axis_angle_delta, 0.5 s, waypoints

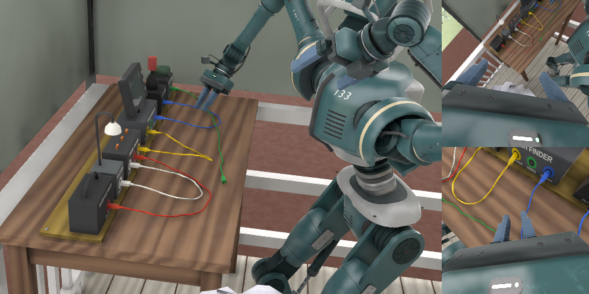R 323 -509 916, 57 30 -77, 45 -89 -1, 23. L 307 297 1341, 38 -63 -67, -91 -13 -39, 110. Base. Camera 809 1300 1747, -26 -85 -46, -96 26 7

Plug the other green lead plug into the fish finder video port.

right position: -0.3 18.8 -0.2; rotation: 0.06 -0.08 1.00 35.5
left position: 0.0 0.0 0.0
base: 0.0 0.0 0.0
